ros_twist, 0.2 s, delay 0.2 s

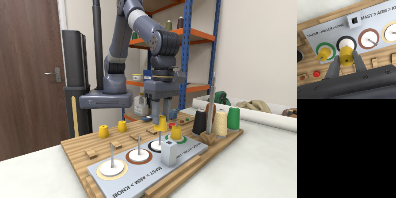R 248 -511 129, -1 0 -100, -83 -55 1, 34. Base. Camera 150 -935 284, 13 97 -21, 99 -13 2

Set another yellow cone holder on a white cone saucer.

twist: {linear: {x: -0.001, y: 0.000, z: -0.120}, angular: {x: 0.00, y: 0.00, z: 0.00}}
gripper: {position: 0.030}
cmd_vel: {linear: {x: 0.000, y: 0.000}, angular: {z: 0.00}}
